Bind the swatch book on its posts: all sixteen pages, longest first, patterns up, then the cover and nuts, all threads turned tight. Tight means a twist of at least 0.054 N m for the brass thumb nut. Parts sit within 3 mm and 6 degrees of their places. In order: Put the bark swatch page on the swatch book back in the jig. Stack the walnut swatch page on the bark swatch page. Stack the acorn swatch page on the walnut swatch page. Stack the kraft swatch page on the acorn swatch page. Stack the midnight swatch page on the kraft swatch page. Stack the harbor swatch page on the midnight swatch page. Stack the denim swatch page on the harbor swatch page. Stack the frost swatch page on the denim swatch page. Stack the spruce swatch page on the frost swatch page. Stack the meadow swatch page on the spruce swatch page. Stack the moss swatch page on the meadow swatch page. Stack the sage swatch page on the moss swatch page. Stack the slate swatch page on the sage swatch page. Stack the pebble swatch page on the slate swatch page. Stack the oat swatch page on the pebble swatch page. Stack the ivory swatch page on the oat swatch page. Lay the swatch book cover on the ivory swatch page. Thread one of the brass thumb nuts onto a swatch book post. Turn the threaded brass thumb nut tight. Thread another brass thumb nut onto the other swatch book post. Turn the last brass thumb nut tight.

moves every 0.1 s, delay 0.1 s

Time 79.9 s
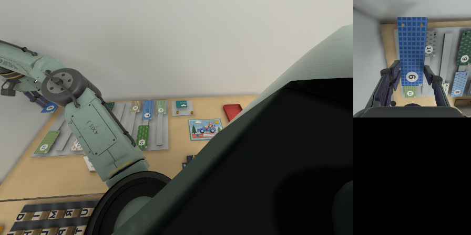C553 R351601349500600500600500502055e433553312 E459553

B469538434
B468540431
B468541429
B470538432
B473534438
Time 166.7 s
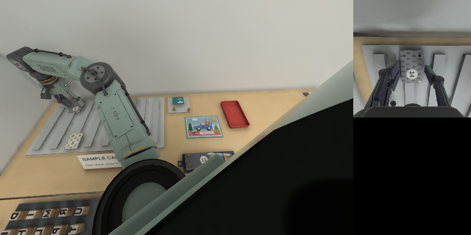C555 R361623358500600500600500506060e445561325 E467555

R500505500
hold
hold
R500500500500500500488
hold
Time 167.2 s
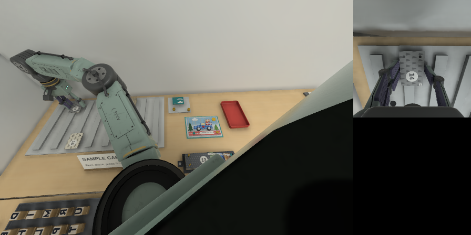C555 R361624358500600500600500506059e446562325 E467555

hold
hold
hold
R500500500500500500492
hold
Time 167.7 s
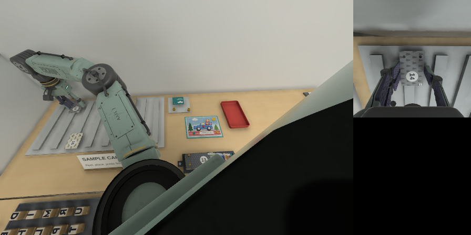C555 R361624358500600500600500506055e446562325 E467555

hold
R500494500
R500487500
R500474500
R500464500
R500458500e495479492
R500460499
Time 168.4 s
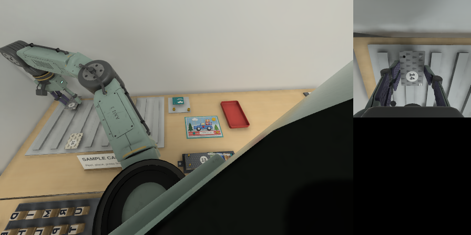C555 R361612358500600500600500506055e445556323 E467555

R500469499
R500482500
R500492501
hold
hold
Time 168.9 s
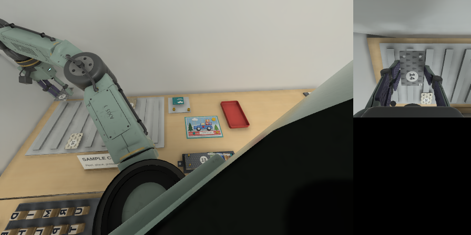C555 R361600358500600500600500506055e443552321 E467555

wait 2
B499501500
B492504498
B480509494
B466515489
B455520486
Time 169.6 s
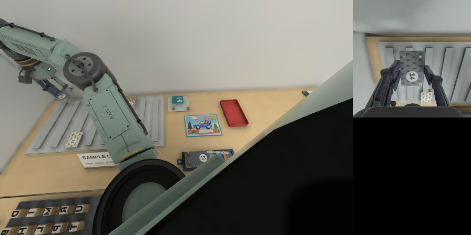C555 R362601358500600499600500506055e444552318 E467555

R500499499 B447525484
B444526484
B448524484
B453522485
B465516489
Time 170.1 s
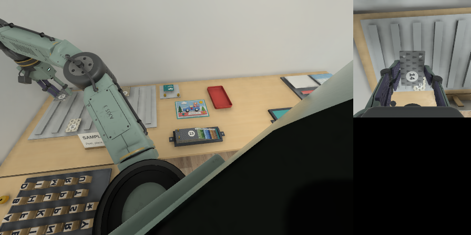C555 R361600358500600500600500506055e444552319 E467555

B477510493
hold
hold
hold
hold
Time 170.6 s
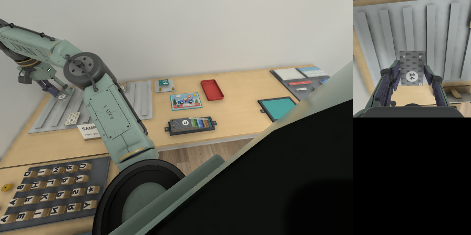C555 R361601358500600500600500506055e443552321 E467555

hold
hold
hold
R505499499500498500500
R512498497500496500500
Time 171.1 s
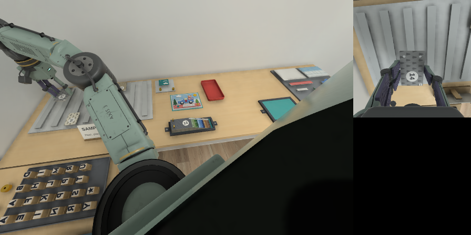C555 R362601358500600500600500506055e444551321 E467555

R523498496500493500500
R534499493499490500500
R547499491499486500500
R557499489499482500500e566487518
R563499487499480500500
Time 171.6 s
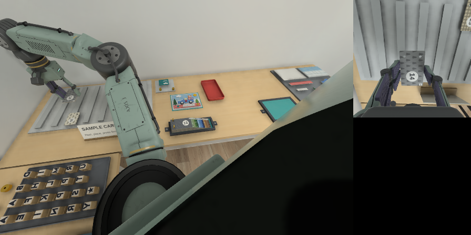C555 R382600353499600501596500528055e469547331 E467555

R563499486499480499500
R563500487499480499500
R564500487499480499500e563498499
R566500486499480499500e565498494
R565500486499480499500e563501490
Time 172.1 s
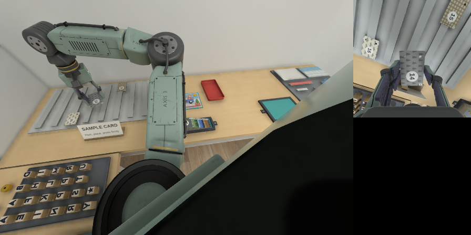C555 R411600347499600501582500557055e504544332 E467555

R565500487499479499500e562505486
R565500487499479499500e561508482
R565500487499479499500e560510478
R564500487499480499500e558512474
R564500487499480499500e558515469
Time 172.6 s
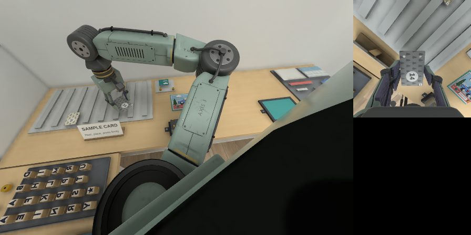C555 R444600340499600501556500583055e536549322 E467555

R565500486499480499500e556518465
R565499487499480499500e552520461
R565500487499479499500e550506450
R563503488499480499500e546503445
R564506487500480499500e542500438
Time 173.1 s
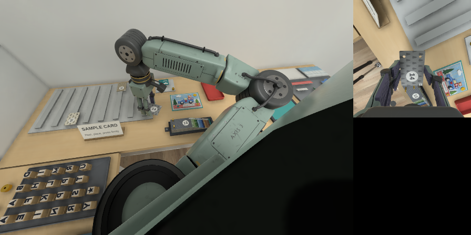C555 R481600332500600500520500598055e563555298 E467555

R561511488500481500500e536510440
R557516488500482499500e529511442
R549518490499484499500e521508449
R539517492500488499500e514508459
R525512495500492500500e508510475
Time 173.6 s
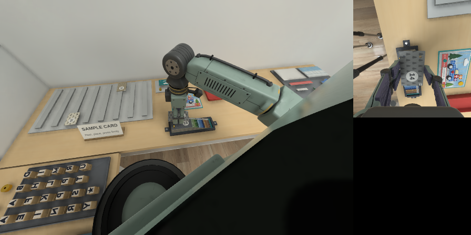C555 R506607327500600500492500600055e577560270 E467555

R515508497500495500500
R507504499
hold
hold
R500500500
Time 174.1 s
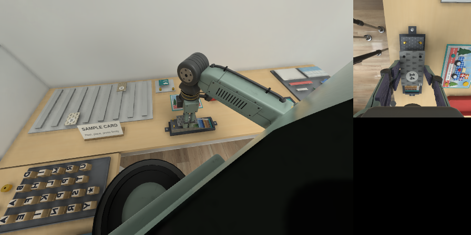C555 R512610326500600500486500599055e579562266 E467555

R499500500
R496500500
R491500499
R487500498
R486500498
R488501499
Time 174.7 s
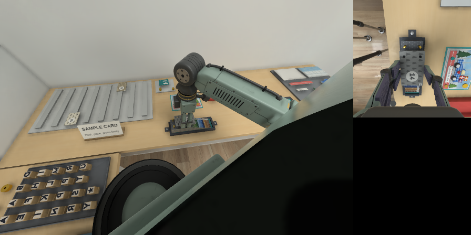C555 R508610325500600500486500599055e578562270 E467555

R492502499
R495502500
hold
R499502500
R500503500
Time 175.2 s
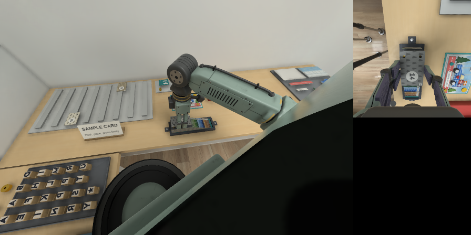C555 R505611325500600500486500599055e577562272 E467555

R500506500
R500508500
R500510499e499501500
R500510499
R500507500
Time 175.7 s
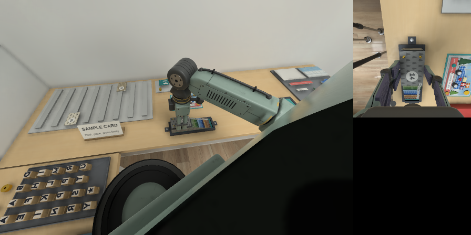C555 R505615325500600500486500599055e577563272 E467555

R500504500500500500510
R500501501500500500505
hold
hold
hold
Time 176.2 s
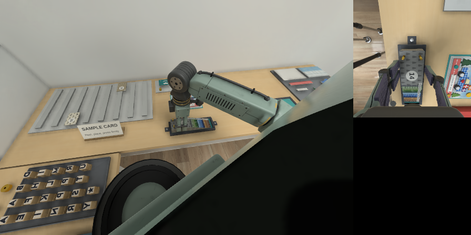C555 R505616325500600500486500599060e577564272 E467555

hold
R500495500
R500488500
R499477501
R496468503500502500500e495481505
R489463508500505500500e490474514
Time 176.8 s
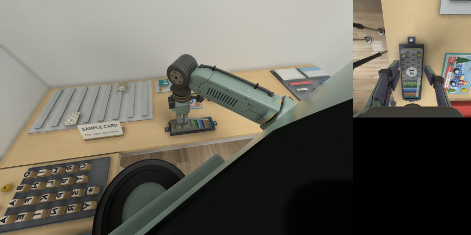C555 R504606326500600500488500599060e577559273 E467555

R482464514500509500500e485471523
R471473523500514500500e478470535
R462484531500519500500e472471543
R455493536500522500500e465474548
R450497539500524500500e461481551
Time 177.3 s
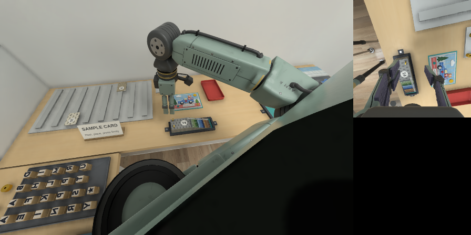C555 R488595338500600500514500599060e564544291 E467555

R449500540500525500500e459497554
R449502541501525500500
R449505541501525500500
R450507541501525501500e453508543
R451512540501525501500e453515540
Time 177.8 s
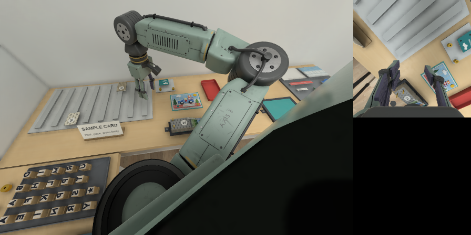C555 R462596359501600499555500584060e541543316 E467555

R451517540501524500500e451513535
R452521539502524500500e450510529
R452524538502524500500e449511525
R453527538501524500500e446514522
R453527538501523500500e443516519
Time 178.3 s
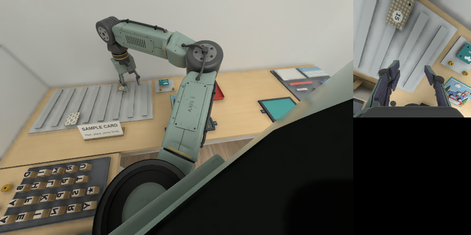C555 R437607379501600499585500553060e513550332 E467555

R456526537501522501500e444518515
R457525535502521501500
R464522530502518500500
R470518524501515500500
R480513517501510500500
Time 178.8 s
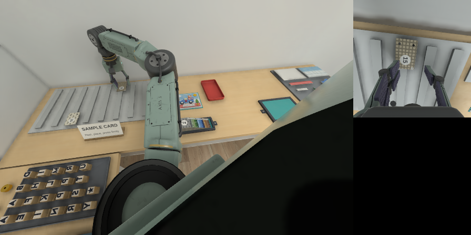C555 R417618395500600499598500521060e485559336 E467555

R488508511501507500500
R496505506
hold
hold
hold
